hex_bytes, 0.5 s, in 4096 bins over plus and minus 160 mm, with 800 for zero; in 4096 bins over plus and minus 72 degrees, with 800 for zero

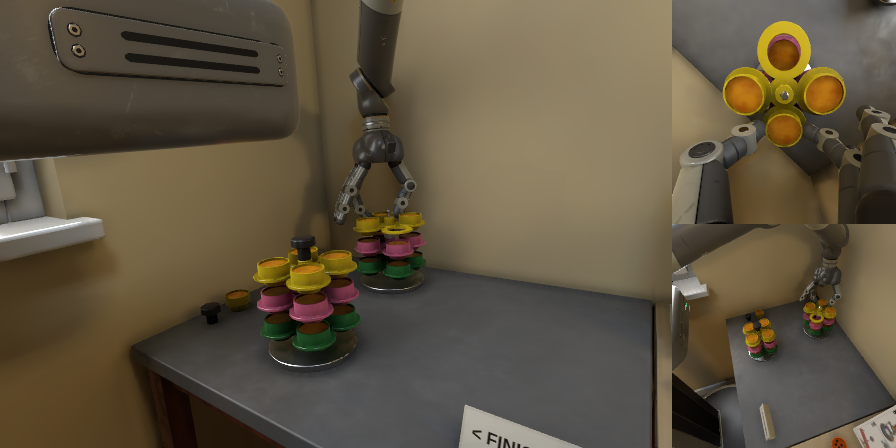R 91 171 879, 1 100 -9, -99 0 -13, 45, tips 0 -35 176, 30 98 175, 0 33 178, -30 97 176. Camera 324, -2 22 98, 100 8 0

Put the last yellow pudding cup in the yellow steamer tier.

800800800800800800A178007C680080090D75880083C8028008D977A
